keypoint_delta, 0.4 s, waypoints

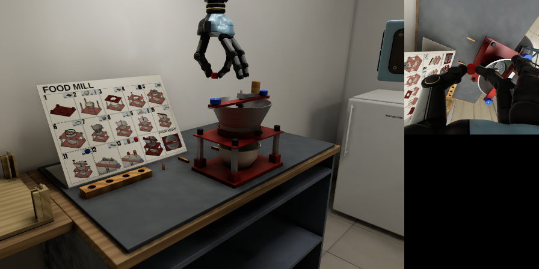R 43 91 1013, 1 100 1, 90 0 -44, 16, tips 0 -22 175, 30 94 176, 0 18 178, -30 96 176. Base. Camera 393, 0 29 96, 100 0 0

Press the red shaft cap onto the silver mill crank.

R558473381513500491488500507t500509497i500500500m500486495r500500500 B500500500
